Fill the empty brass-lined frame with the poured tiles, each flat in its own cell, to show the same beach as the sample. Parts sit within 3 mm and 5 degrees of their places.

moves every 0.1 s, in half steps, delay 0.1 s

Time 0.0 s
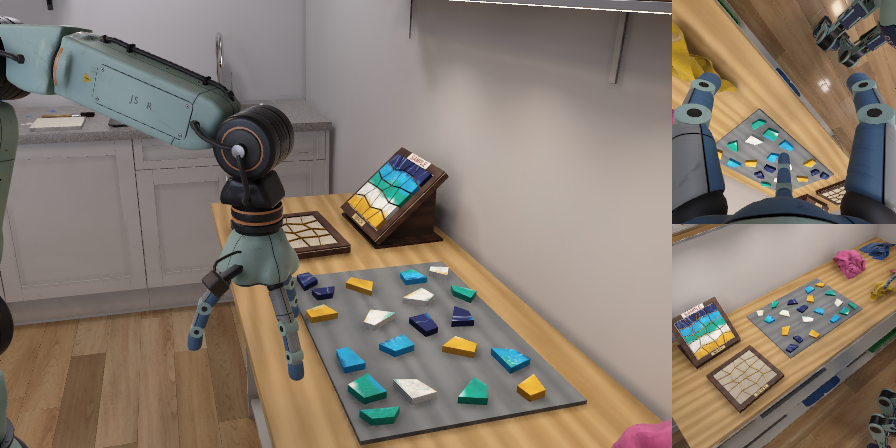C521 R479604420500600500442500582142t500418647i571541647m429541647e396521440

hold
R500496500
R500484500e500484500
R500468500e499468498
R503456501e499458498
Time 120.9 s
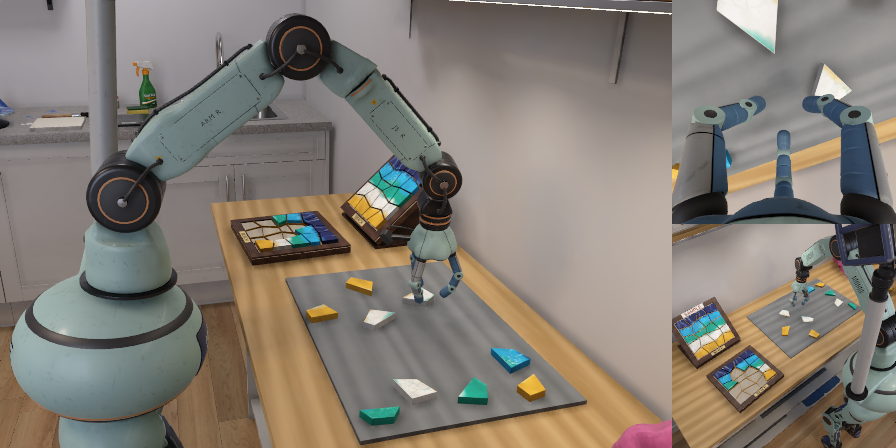C521 R551644531499599511557491581048t500468646i528516646m472516646e485524517

R554500412494474496500
R554500412496474495500
R554500410496472495500
R554500412495472498500
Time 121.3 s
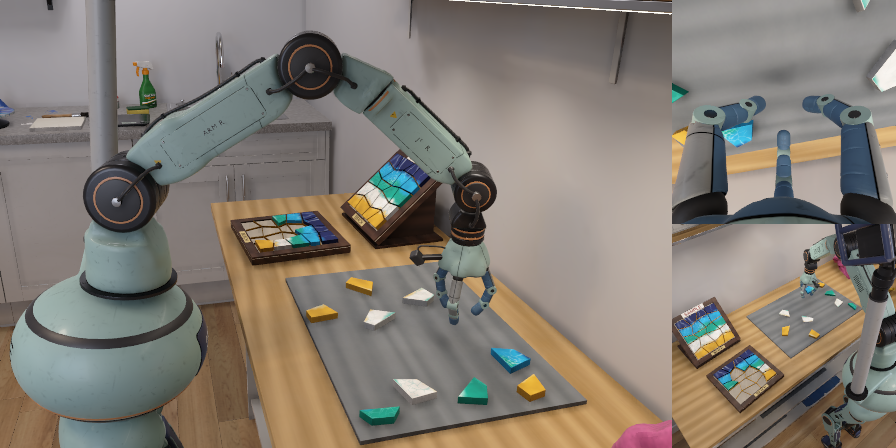C521 R562644511500600508539493592048t500468646i528516646m472516646e491530508

R554500412495474498500
R554502412494474496500
R554506412494472496500
R553512414495474498500
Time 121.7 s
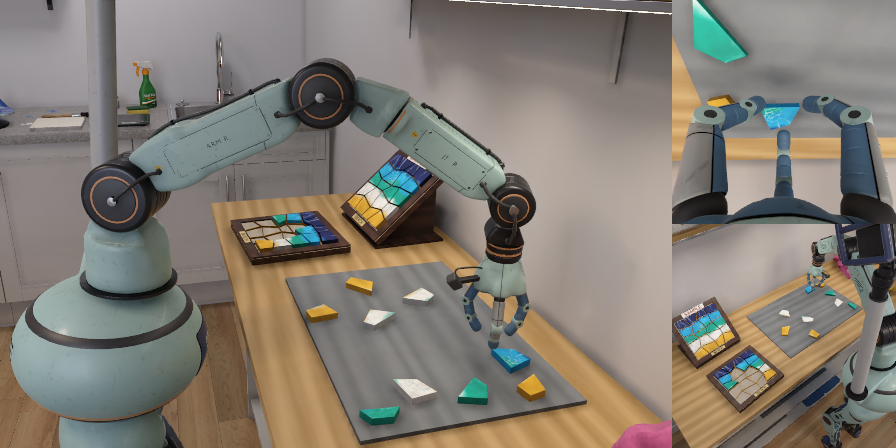C521 R574644491500600504519496598048t500468646i528516646m472516646e496539499

R548520421497476497500
R540524434497480497500
R531522451497486497500
R521518469497490499500
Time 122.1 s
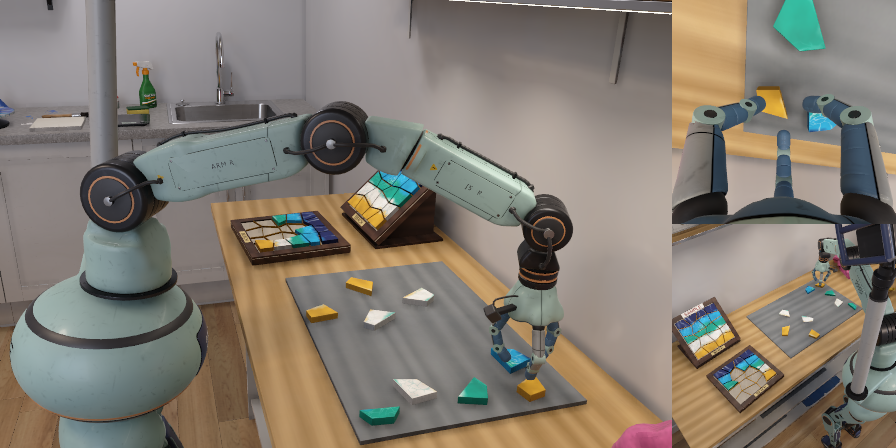C521 R584648475500600502502498600048t500468646i528516646m472516646e502555490

R510510484
R504504494
R502500499499500498500
hold
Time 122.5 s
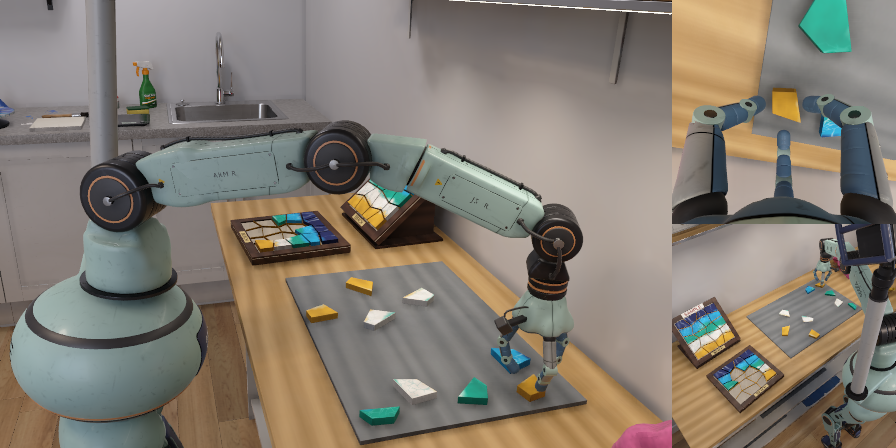C521 R586650472501600501498499600048t500468646i528516646m472516646e503562488

hold
R500500500
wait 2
R501510502500498500500
R502520504498496501500
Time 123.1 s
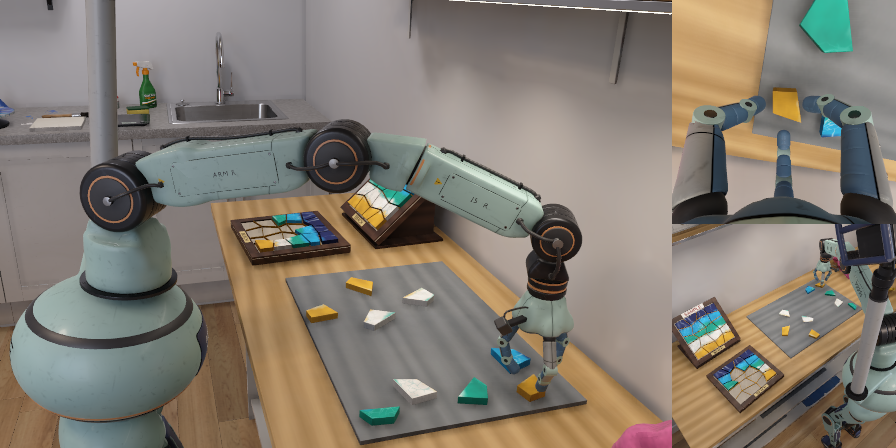C521 R586650472501600501498499600048t500468646i528516646m472516646e503562488

R501528502
R500528500t500504500i496497500m504498500
R500520500i492495500
R500510500t500504500i497498500
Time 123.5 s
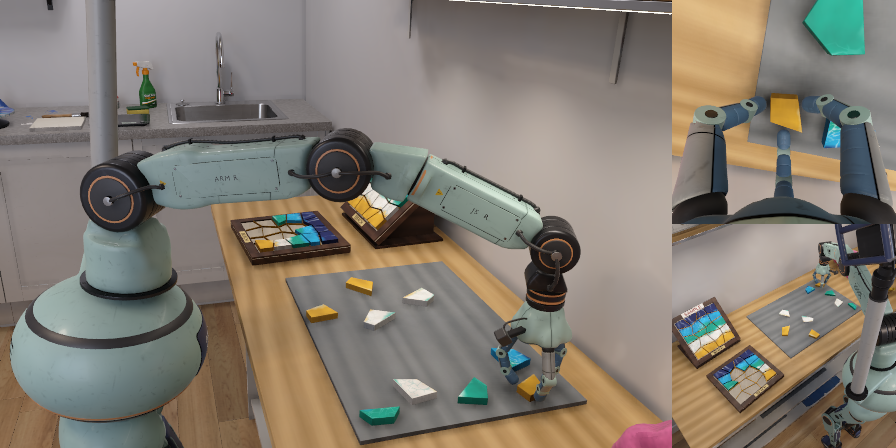C521 R586656472500600500496500600044t500470646i526515646m474515646e504566488

R500504500t500504500i497498500m504498500
Rt500504500i501500500
Rt500501500i499499500m501500500
Rt500503499i494497498m504498498
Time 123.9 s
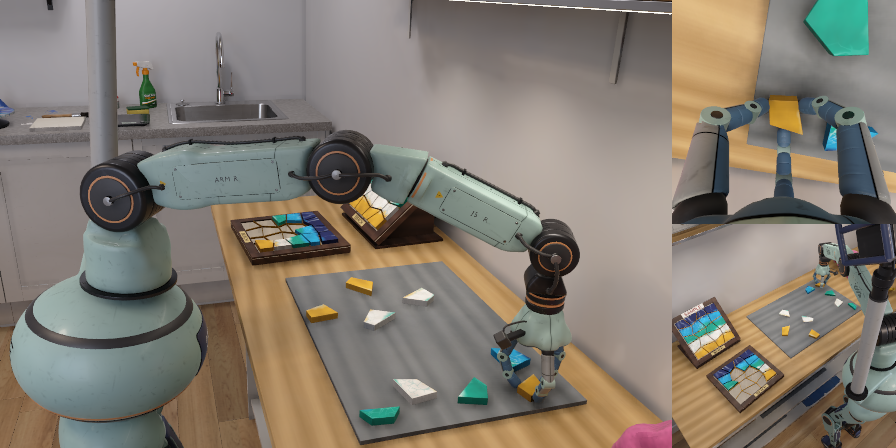C521 R586657472501600500497500600038t500473647i524514646m476513647e504566488

Rt500504498i492495497m506497497
R500498500
R500486500t500503499i495497498m504498499
R499472503
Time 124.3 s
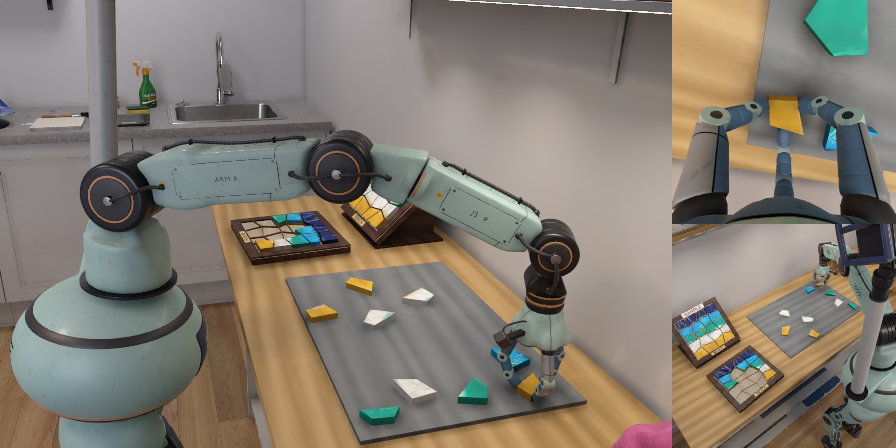C521 R586656472501600500497500600037t500473646i523513646m477513645e504566488

R488464512499504498500t500504499i494497498
R476464529497508499500
R457466550497516499500
R439470569497522499500
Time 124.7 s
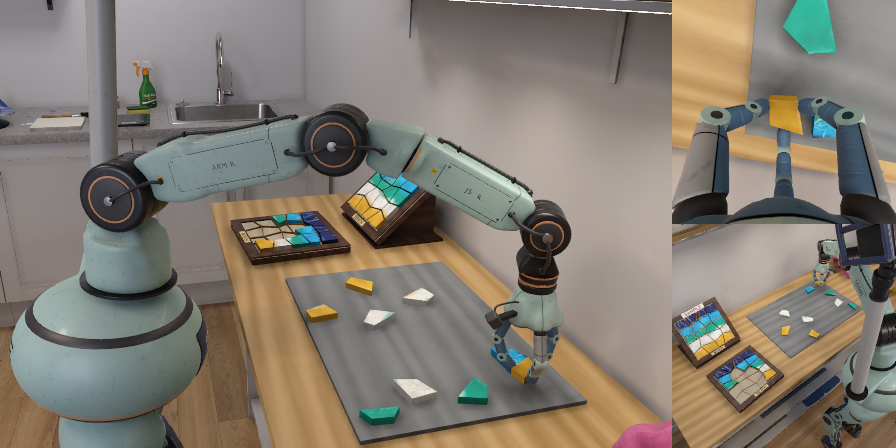C521 R582649476502600499501501600037t500474646i523513646m477513646e502556490

R424474585496526500500
R417480597496530500500i494495498m506498499
R412490601496532500500t500505499i493495498m507498498
R411498600496532500500m507497498
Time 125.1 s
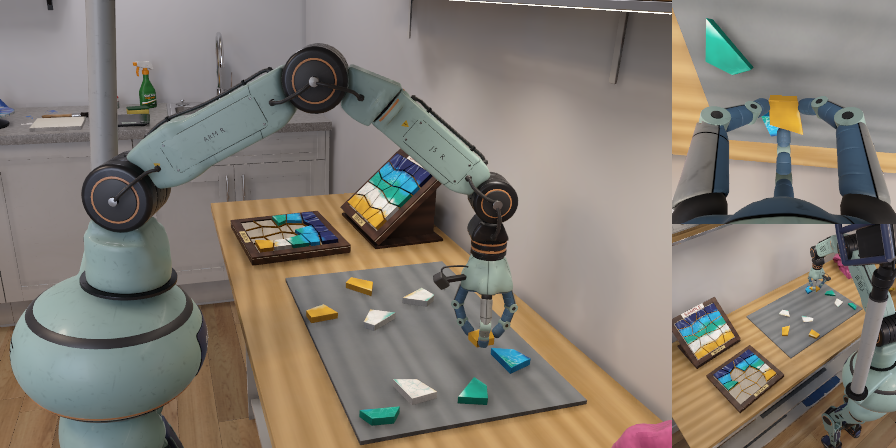C521 R566644496503600495522504597037t500474646i523513646m477513646e493534501

R413500599497532499500i492495497
R412500601497532499500t500505498m506497498
R412500601497532499500
R414500601497532497500
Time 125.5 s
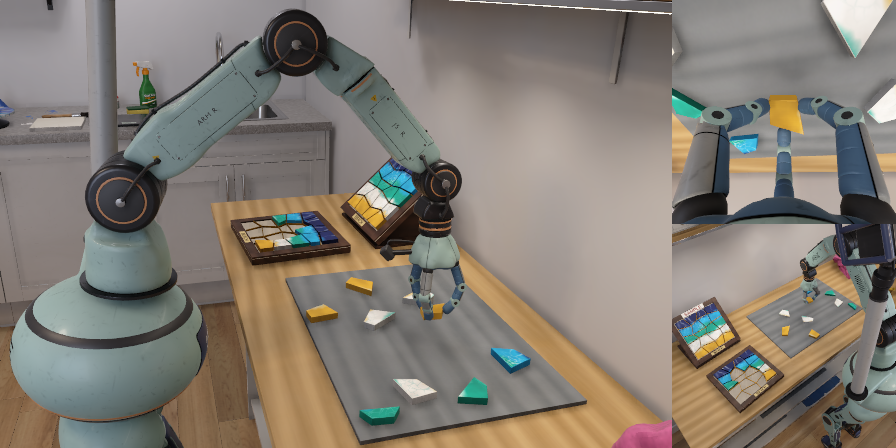C521 R547644518503600491545507589036t500474646i523513647m478513646e484522514

R414500601497532497500
R415500598497532497500
R411500600497532497500
R412500601497532497500
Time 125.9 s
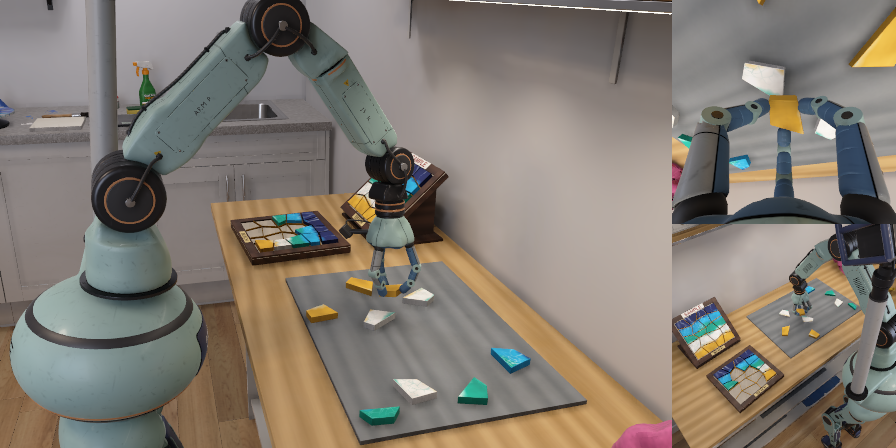C521 R528644540504599487565507575036t500474646i523513647m478513646e475515526

R412500601497532497500
R412500601498532496500
R416500600498532496500
R414500601498532495500
